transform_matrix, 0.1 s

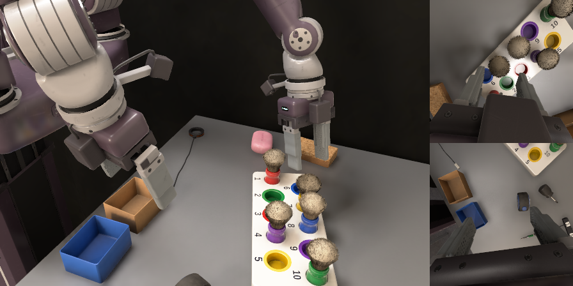R 347 -238 242, 12 29 -95, 91 -41 -1, 94. L 569 22 145, 18 -19 -97, -71 -71 1, 57. Camera 550 -590 545, -22 82 -53, 97 26 0
right matrix: 0.391 0.913 0.119 0.347 0.864 -0.408 0.294 -0.238 0.317 -0.012 -0.948 0.242; gripper: 0.094
left matrix: 0.683 -0.709 0.177 0.569 -0.684 -0.705 -0.186 0.022 0.257 0.006 -0.966 0.145; gripper: 0.057

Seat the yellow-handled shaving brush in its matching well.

right matrix: 0.390 0.913 0.120 0.348 0.864 -0.408 0.293 -0.238 0.317 -0.011 -0.948 0.242
left matrix: 0.681 -0.709 0.181 0.575 -0.685 -0.705 -0.185 0.021 0.259 0.002 -0.966 0.112
